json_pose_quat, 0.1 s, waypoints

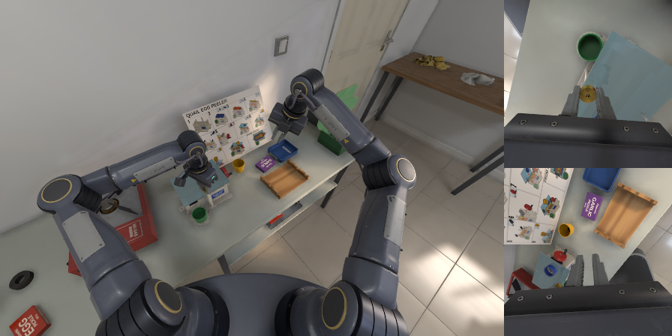R 581 -89 1093, 17 24 -95, -35 -89 -29, 13. L 463 177 941, -2 0 -100, 53 85 -1, 25. Base. Camera 50 0 1557, 64 0 -77, 0 -100 0
{"right": {"position": [0.581, -0.089, 1.093], "rotation": [0.138, -0.970, 0.191, -0.063], "gripper": 0.013}, "left": {"position": [0.463, 0.177, 0.941], "rotation": [0.008, -0.275, -0.961, 0.002], "gripper": 0.025}, "base": [0.000, 0.000, 0.000]}

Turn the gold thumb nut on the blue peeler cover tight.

{"right": {"position": [0.582, -0.089, 1.093]}, "left": {"position": [0.467, 0.178, 0.941], "rotation": [0.000, -0.316, -0.949, 0.004], "gripper": 0.035}}
